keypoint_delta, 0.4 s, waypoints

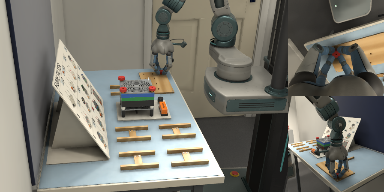R 92 669 1657, 0 100 0, -81 0 -58, 18, tips 0 -18 156, 19 0 157, 0 19 157, -18 0 157. Base. Camera 696, 1 44 90, 100 -1 0

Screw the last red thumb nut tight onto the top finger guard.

R499483496488500492512500508t500509495i485500492m500486493r515500492 B500500500
